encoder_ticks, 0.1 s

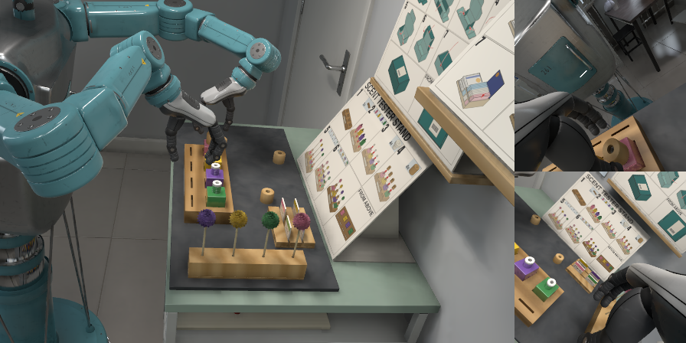R joints 123 60 -91 138 77 -85 76, 420 -201 213, 0 0 -100, 100 6 0, 50, tips 15 14 124, 24 79 125, 7 79 125. L joints 104 16 -99 63 129 -105 -118, 483 111 119, 0 0 -100, 98 22 0, 51, tips 15 -14 124, 24 -80 125, 7 -80 125. Torso joints 270. Base. Camera 375 -1062 715, 17 84 -52, 98 -12 13
3448,2731,1008,3622,2919,1083,2913,50,15,14,124,24,79,125,7,79,125,3233,2234,927,2762,3520,854,702,51,15,-14,124,24,-80,125,7,-80,125,270,0,0,2048

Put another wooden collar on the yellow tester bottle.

3447,2730,1008,3622,2918,1083,2914,50,15,14,124,24,79,125,7,79,125,3250,2282,939,2791,3554,895,806,51,16,-14,124,24,-81,125,7,-80,125,270,0,0,2048
